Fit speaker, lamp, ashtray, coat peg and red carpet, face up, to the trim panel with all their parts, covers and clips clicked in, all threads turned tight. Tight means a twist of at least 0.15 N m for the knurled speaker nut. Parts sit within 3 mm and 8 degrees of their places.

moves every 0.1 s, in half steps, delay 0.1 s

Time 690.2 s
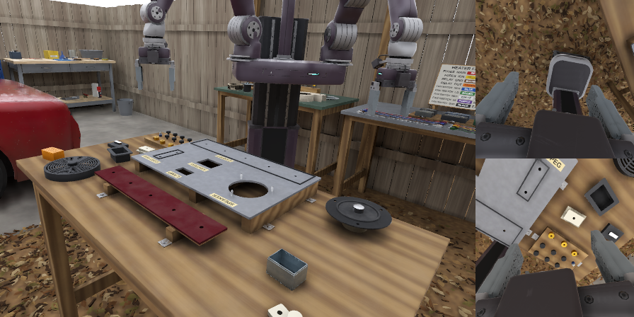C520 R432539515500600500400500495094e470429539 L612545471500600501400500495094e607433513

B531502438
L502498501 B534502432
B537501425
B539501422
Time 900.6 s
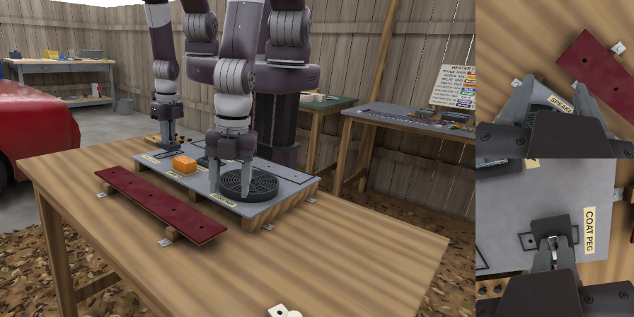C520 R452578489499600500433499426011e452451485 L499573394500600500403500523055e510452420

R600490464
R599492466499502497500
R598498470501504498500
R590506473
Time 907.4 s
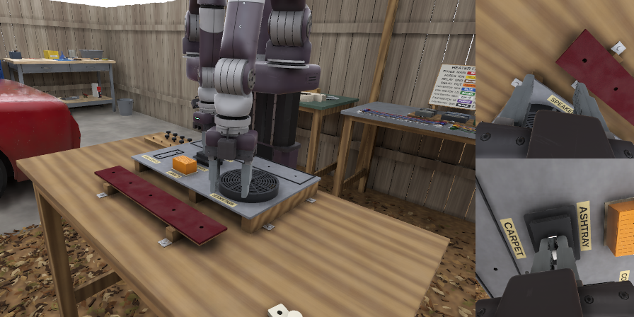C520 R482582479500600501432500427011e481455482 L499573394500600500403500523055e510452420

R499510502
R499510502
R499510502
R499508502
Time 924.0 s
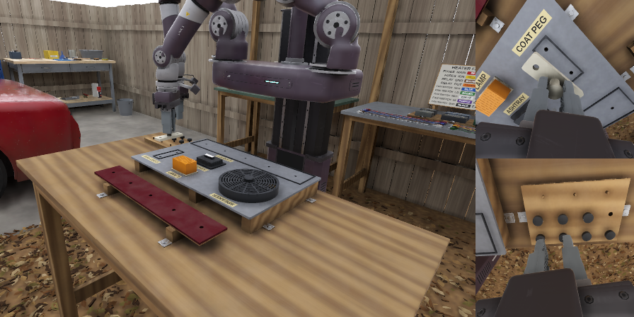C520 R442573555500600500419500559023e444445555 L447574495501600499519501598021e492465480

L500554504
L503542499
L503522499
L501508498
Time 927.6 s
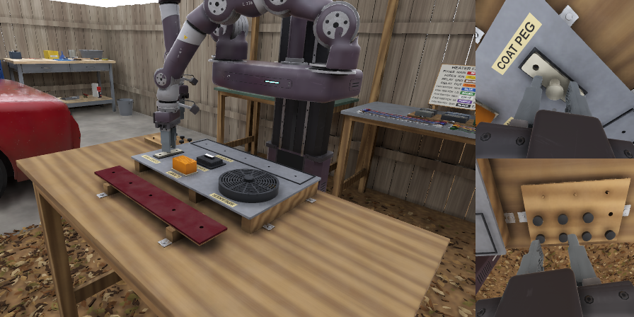C520 R442573555500600500419500559036e443446555 L447585495500600500520500598035e491474481

R476524549500508500500 L541450467
R469532563500510500500 L565460444
R466536570500508500500 L579476430
R466538570502508501500 L586488424
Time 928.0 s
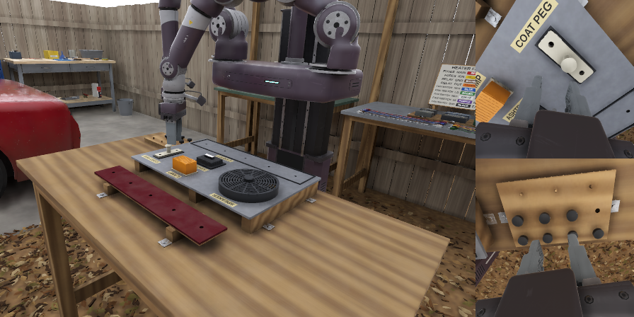C520 R436579567501600500423501564036e442453563 L457576487499600500520500598035e495459475

R467540567502508501500 L588496423
R469538561502508501500 L588498423
R478532545502506501500 L588498423
R488526525501504503500 L588496423
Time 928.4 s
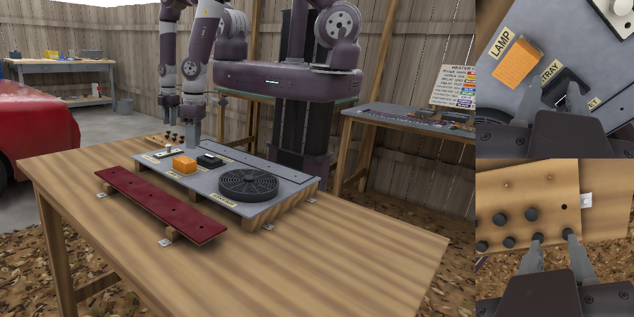C520 R429588580501600500426501568036e441463570 L475575471499600500520500598035e500452466

R496516509 L587498422
L587498421
L587498421
L587498422
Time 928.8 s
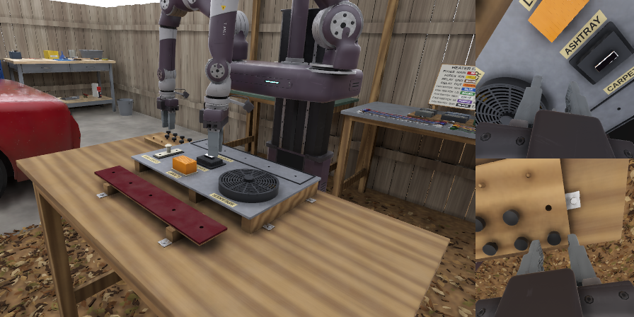C520 R428591582500600500427500569036e441465571 L493575455499600500520500598035e504448453

L586496424
L587496422
L585496422
L587498422
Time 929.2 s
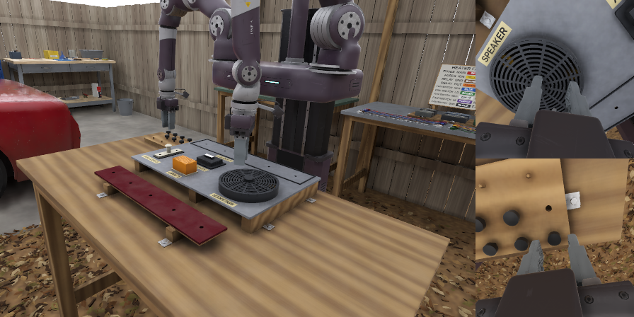C520 R428591582500600500427500569036e441465571 L511574439499600501520499598035e514447437

L587498422
L587498422
L587496422
L588498423497500497500
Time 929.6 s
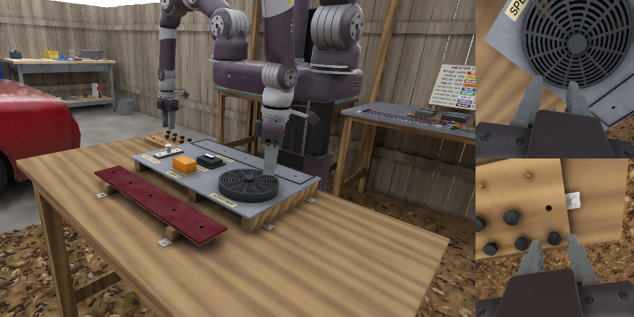C520 R428591582500600500427500569036e441465571 L528573424499600501520499598035e529446418

L588498423
L587498422
L586496424
L580498428
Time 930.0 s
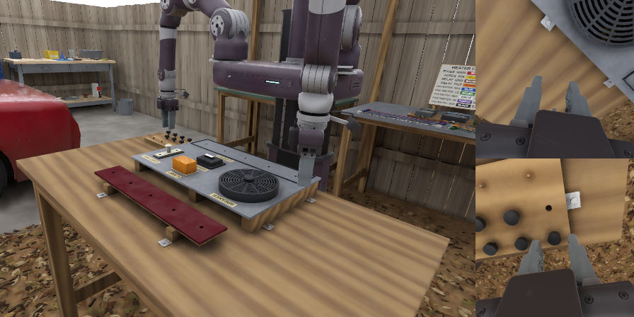C520 R428591582500600500427500569036e441466571 L547573408499600501520499598035e550446407

L564498441
L547498458
R500498500 L525498475
hold
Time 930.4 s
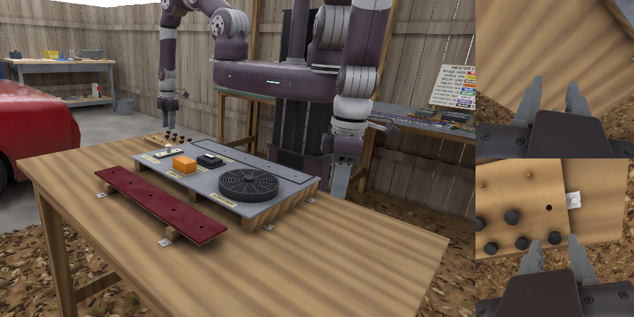C520 R428591582500600500427500569036e441466571 L559573398500600500520500598035e559446404

hold
hold
hold
hold
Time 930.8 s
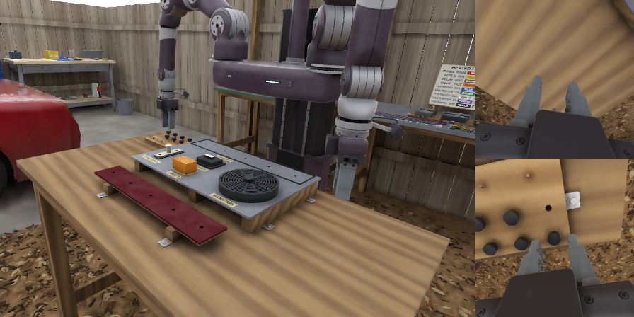C520 R428591582500600500427500569036e441465571 L559573397500600500520500598035e559446404

R501498496 L501502498
hold
hold
hold
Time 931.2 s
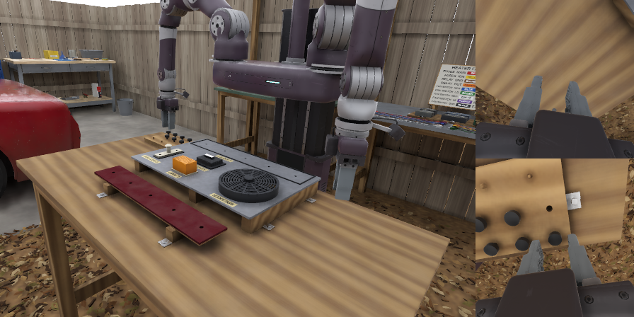C520 R428591582500600500427500569036e441465571 L559573397500600500520500598035e559446404

R503508499
R503516499
R500520500
R500516500
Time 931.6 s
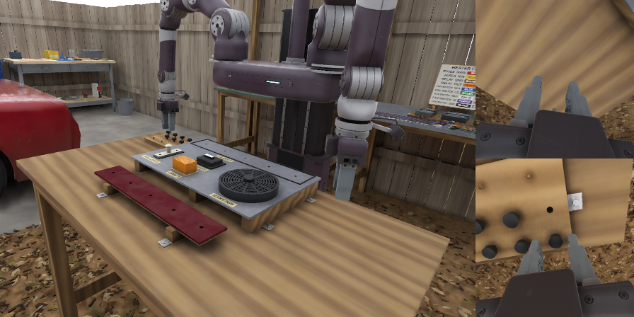C520 R428594582500600500427500569036e440468572 L559573397500600500520500598035e559446404

R500512500
R501508498
hold
R503500499
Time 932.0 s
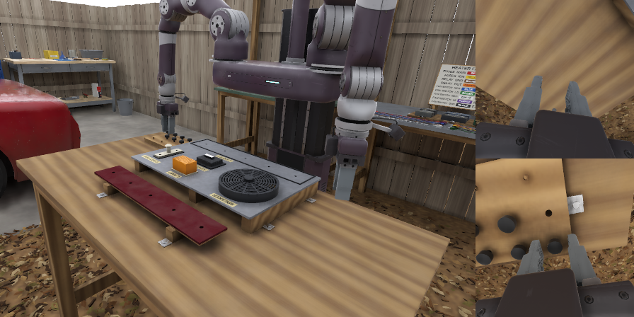C520 R428596582500600500427500569036e440470572 L559573397500600500520500598035e559446404

hold
hold
R500498500500500500464
hold
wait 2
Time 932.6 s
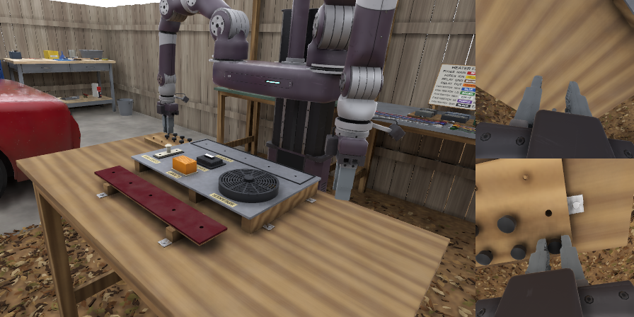C520 R428596582500600500427500569018e440470572 L559573397500600500520500598035e559446404

R503494499
R503474497
R504452491
R507440462
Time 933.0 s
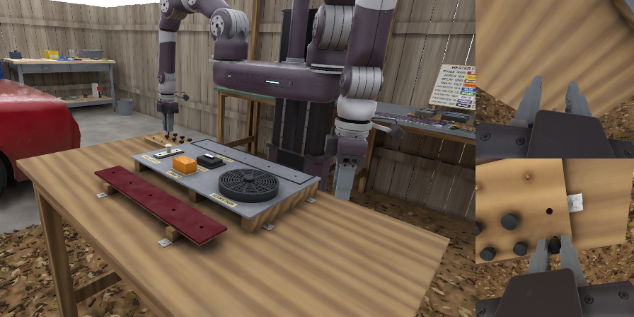C520 R428591581499600500427499569018e441465571 L559573397500600500520500598035e559446404

R509442428
R512456406
R514470394
R514482389
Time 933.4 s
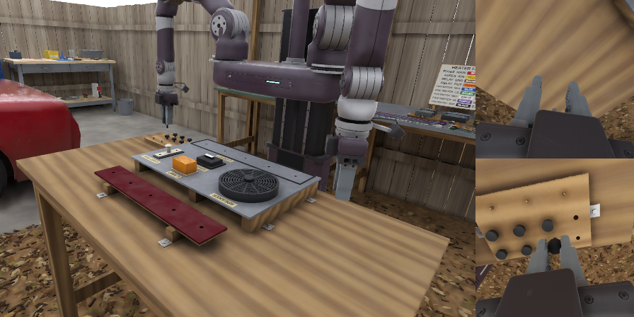C520 R430581564499600501427499569018e438455559 L559573397500600500520500598035e559446404

R514488387
R514490389498500499500
R516490388
R516490390
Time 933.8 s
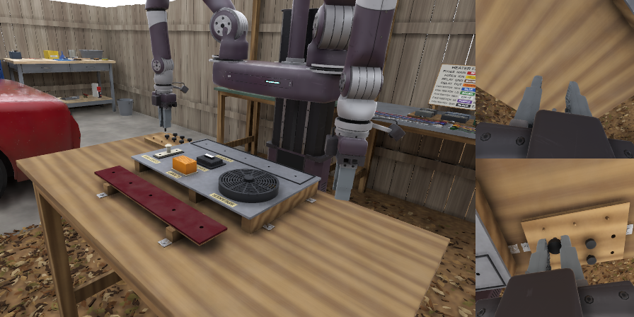C520 R434579540500600501427499569018e434452540 L559573397500600500520500598035e559446404

R514490389
R516490390
R516490388
R514490387
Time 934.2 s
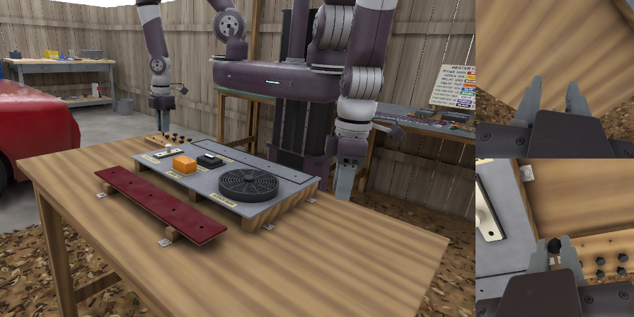C520 R437577517500600501427499569018e434450516 L559573397500600500520500598035e559446404

R516494390
R516498394
R512506404
R508518430
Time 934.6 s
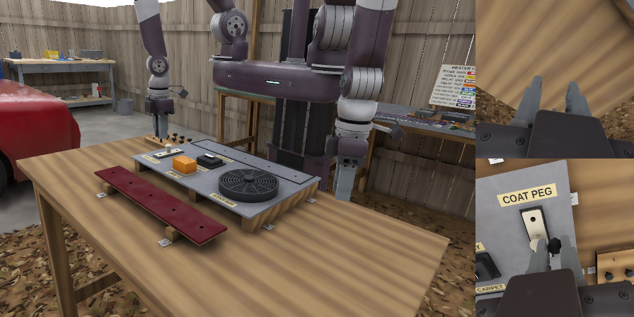C520 R440577494500600501427499569018e440450494 L559573397500600500520500598035e559446404

R507528462
R501522486
hold
hold
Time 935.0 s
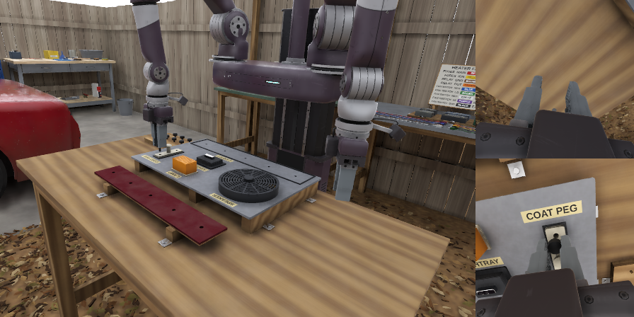C520 R440581489500600500427500569018e440453489 L559573397500600500520500598035e559446404

hold
hold
hold
hold
hold
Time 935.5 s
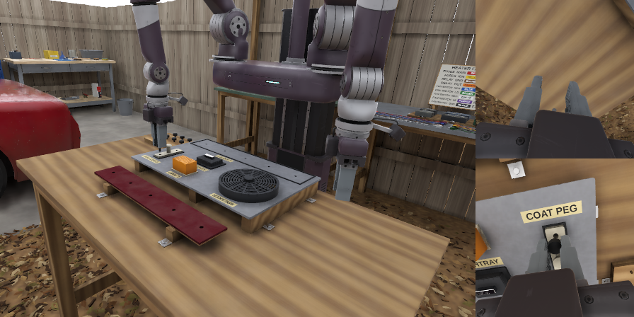C520 R440581489500600500427500569018e440454489 L559573397500600500520500598035e559446404

hold
R500506504 L501498503
R500514504
R500518504
R501516503
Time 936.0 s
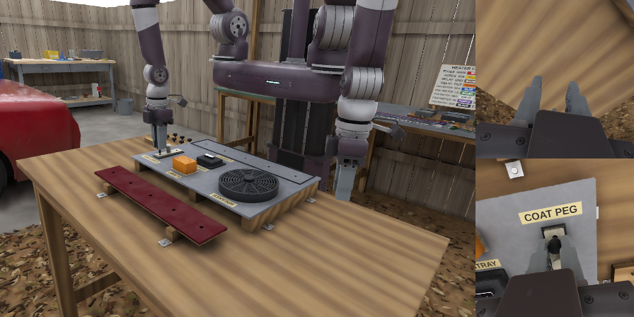C520 R440584489500600500427500569018e439456489 L559573397500600500520500598035e559446404

R499514502500500500500
R499516502
R501516503
R501516503
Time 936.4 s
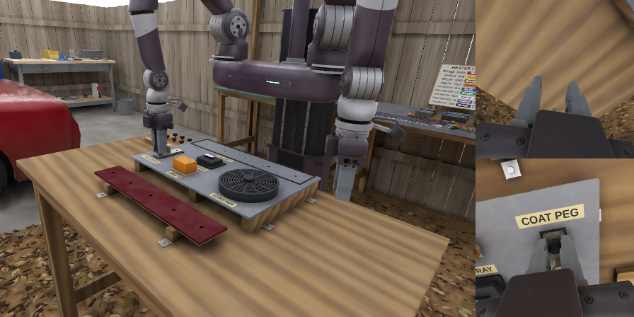C520 R440587489500600500427500569018e438460488 L559573397500600500520500598035e559446404

R499516502
R499518502
R499518502
hold
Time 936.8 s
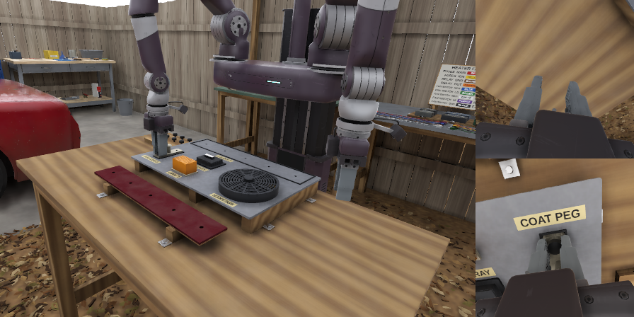C520 R440588489500600500427500569018e437461488 L559573397500600500520500598035e559446404

hold
hold
hold
R499510502
R499506502
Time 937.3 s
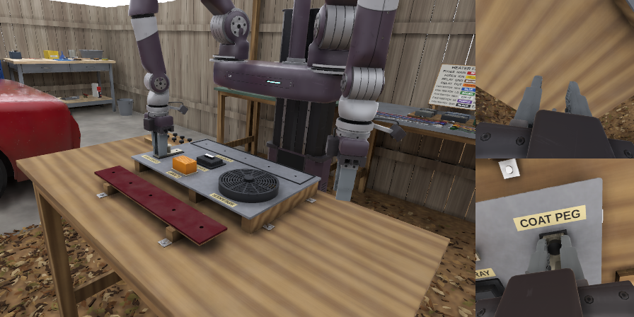C520 R440588489500600500427500569019e437461488 L559573397500600500520500598035e559446404

R499500502
R499496502
hold
hold
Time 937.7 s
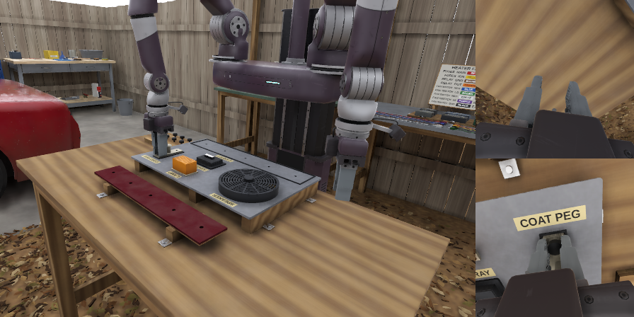C520 R440588489500600500427500569019e438461488 L559573397500600500520500598035e559446404

R499496502500500500518
hold
hold
hold
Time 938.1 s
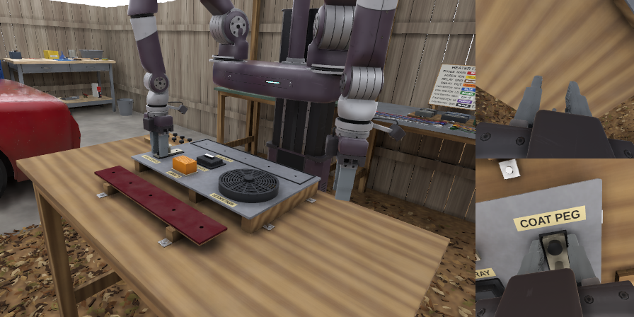C520 R440588489500600500427500569037e438461488 L559573397500600500520500598035e559446404

R501496503
R501478503
R502458505
R500442526
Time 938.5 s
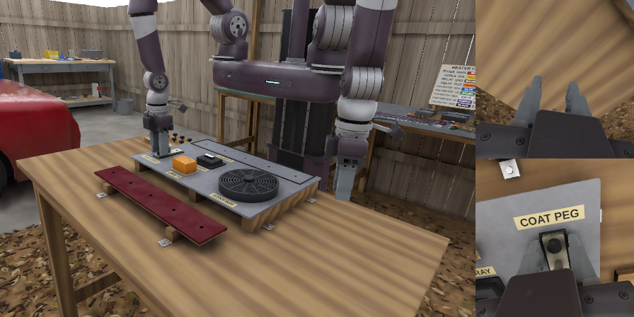C520 R440585489500600500427500569037e439456489 L559573397500600500520500598035e559446404

R499438551
R500458577
R498484596
R496504604
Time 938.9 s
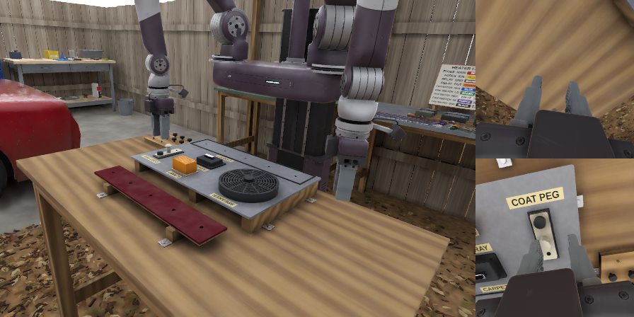C520 R440575501500600500427500568037e438448504 L559573397500600500520500598035e559446404

R497514606
R500520603
R500520603
R499520605
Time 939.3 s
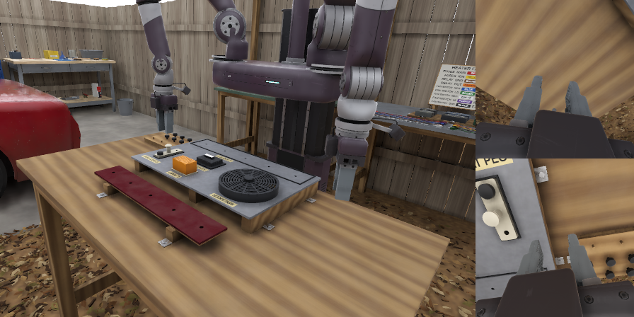C520 R439578523501600499427501569037e434451527 L559573397500600500520500598035e559446404

R499520605502500501500
R497518604
R497520604
R498520603
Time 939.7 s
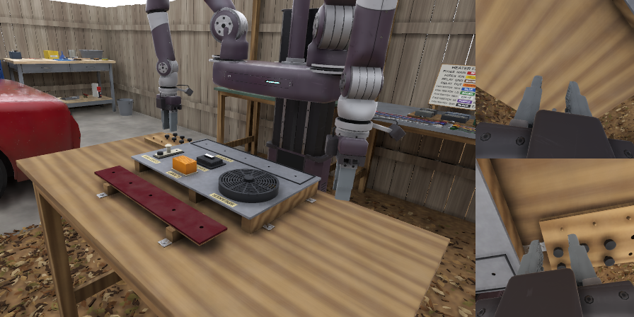C520 R438582545500600499427501569037e437455549 L559573397500600500520500598035e559446404

R497520600
R498522598
R497524589
R497524568
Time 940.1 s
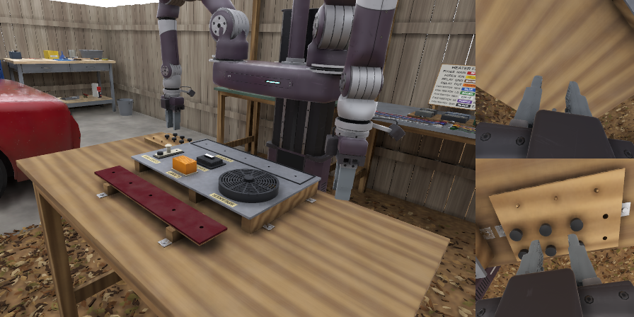C520 R437587566500600499427501569037e442460565 L559573397500600500520500598035e559446404

R499524540
R502516518
hold
hold
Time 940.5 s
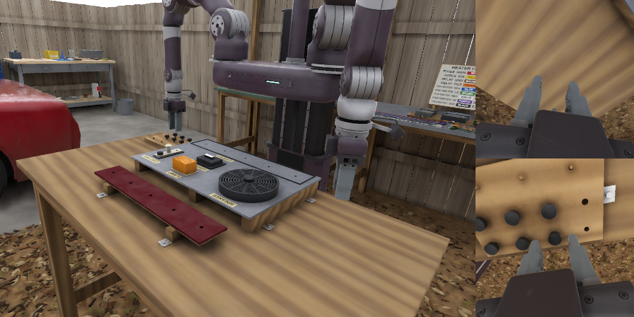C520 R437591574500600500427500568037e443464569 L559573397500600500520500598035e559446404

hold
hold
R501508498
R501516498
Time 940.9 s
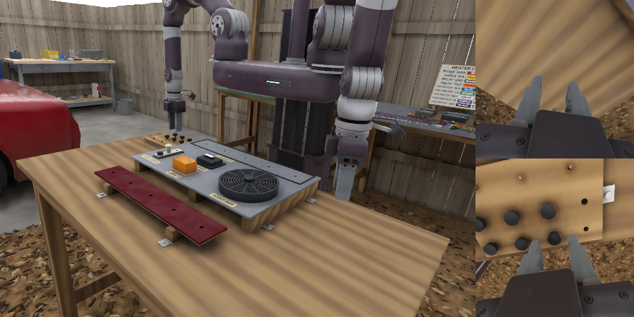C520 R437591574500600500427500569037e443464569 L559573397500600500520500598035e559446404

R501520498
R500518500
R500514500
R500508500
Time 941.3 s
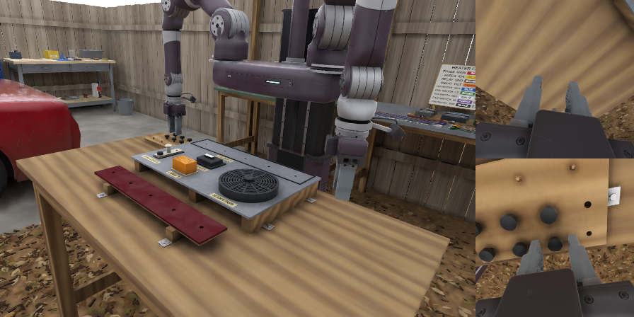C520 R437595574500600500427500569037e442468569 L559573397500600500520500598035e559446404

hold
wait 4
R503498499
hold
hold
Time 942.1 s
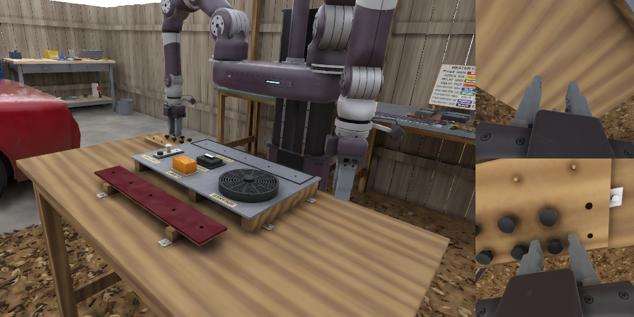C520 R437596574500600500427500569037e442469570 L559573397500600500520500598035e559446404

hold
R501498498500500500464
hold
hold
R502500501
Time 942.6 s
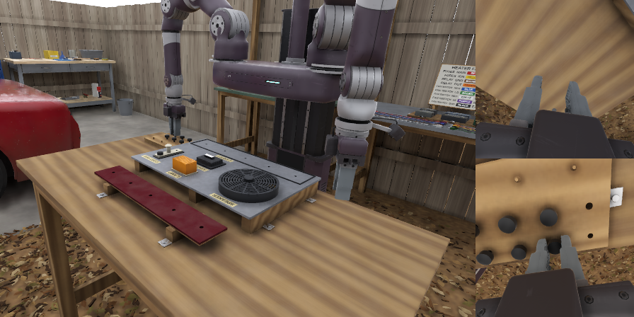C520 R437596573500600500427500569018e442469569 L559573397500600500520500598035e559446404

R502488501
R503466499
R500446485
R496434462
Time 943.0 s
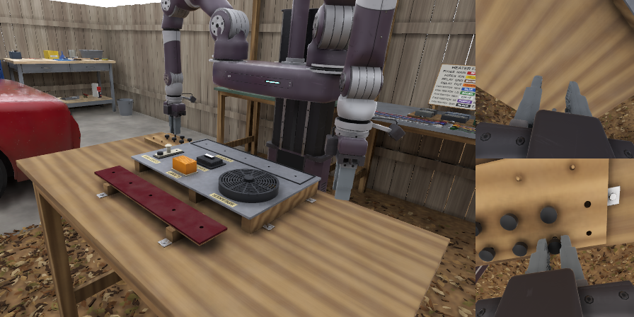C520 R437591573500600500427500569018e443462568 L559573397500600500520500598035e559446404

R496444434
R495466410
R495486399
R497490393
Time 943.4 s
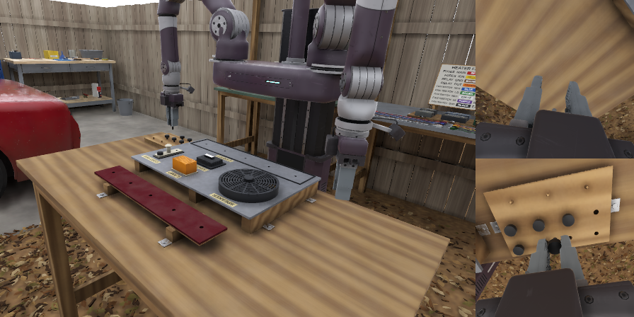C520 R436582558500600501427499569018e439454554 L559573397500600500520500598035e559446404

R505492395
R513492396
R520492394
R525492398
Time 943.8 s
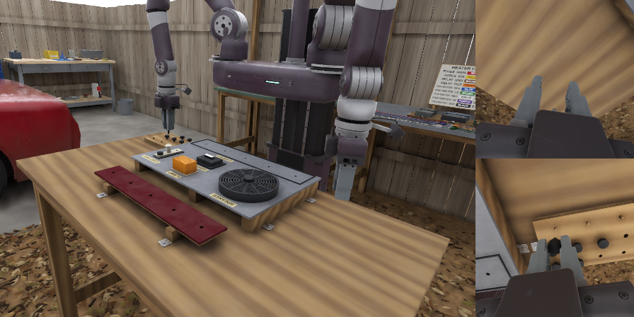C520 R438580536500600501427499569018e435453534 L559573397500600500520500598035e559446404

R531492400
R537494401
R544494406
R546496411
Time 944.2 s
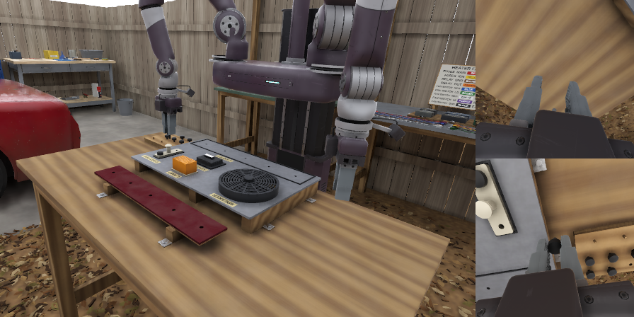C520 R444579515500600501427499569018e436452510 L559573397500600500520500598035e559446404

R539502427
R527512453
R516514476
R506508491
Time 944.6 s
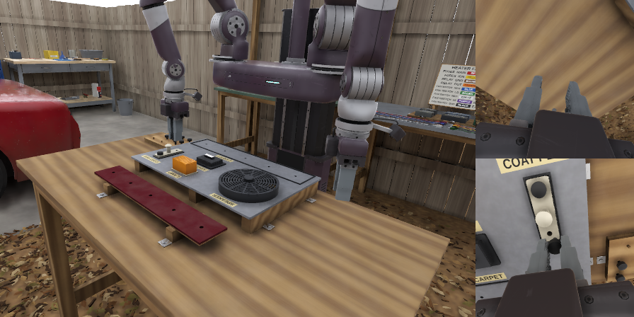C520 R452580502500600501427499569018e441454496 L559573397500600500520500598035e559446404

hold
hold
hold
R502500501
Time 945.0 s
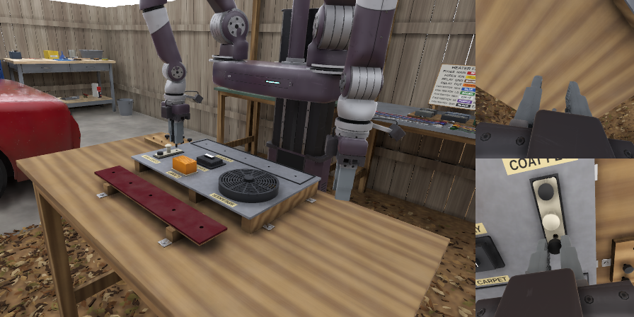C520 R452581501500600500427500568018e441455496 L559573397500600500520500598035e559446404

hold
R501508503
R502514505
R502516505
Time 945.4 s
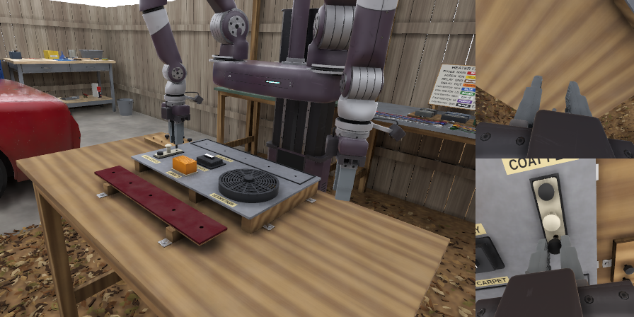C520 R452582501500600500427500568018e440457496 L559573397500600500520500598035e559446404

R501516503
R502516501
R502516501
R499516502
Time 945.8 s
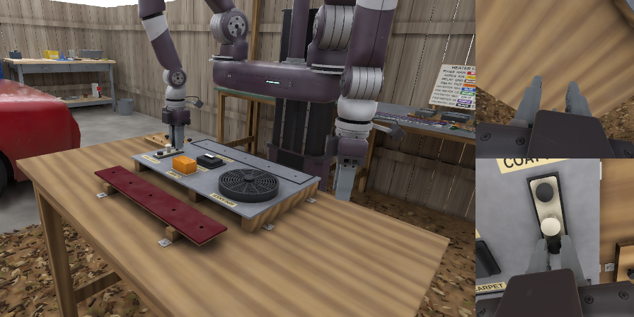C520 R452586502500600500427500569018e439460495 L559573397500600500520500598035e559446404

R502516501
R502516501
R502518501
hold
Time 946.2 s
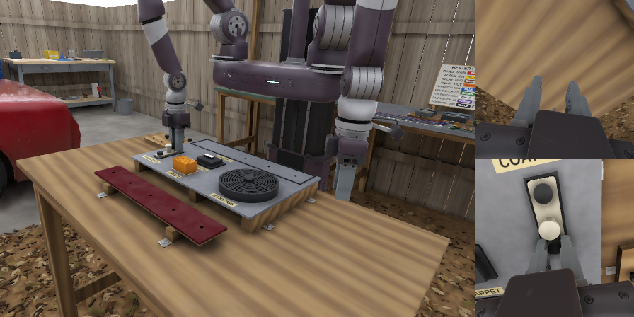C520 R452588502500600500427500569019e438463495 L559573397500600500520500598035e559446404

hold
R502516501
hold
hold
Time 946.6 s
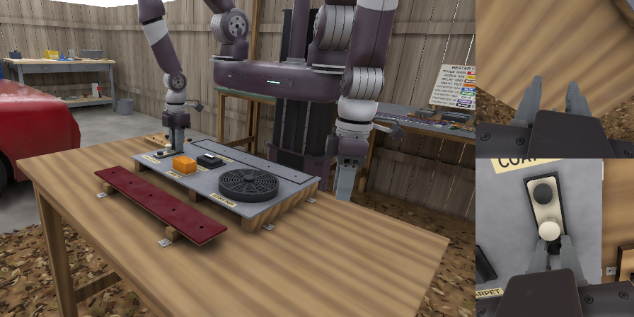C520 R452588502500600500427500569019e438463495 L559573397500600500520500598035e559446404

hold
R500510500
R500506500
R500500500
R500496500
hold
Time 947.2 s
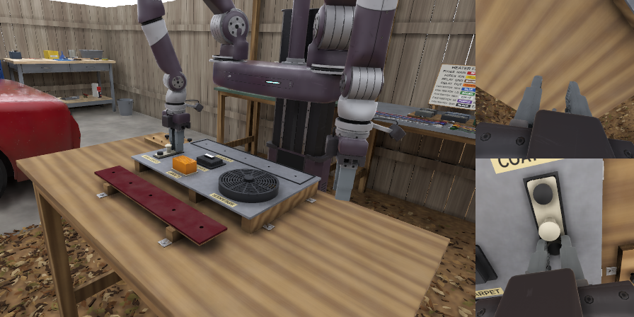C520 R452588502500600500427500569019e438463495 L559573397500600500520500598035e559446404

hold
R503496499500500500540
R503496499500500500540
R502496501500500500540
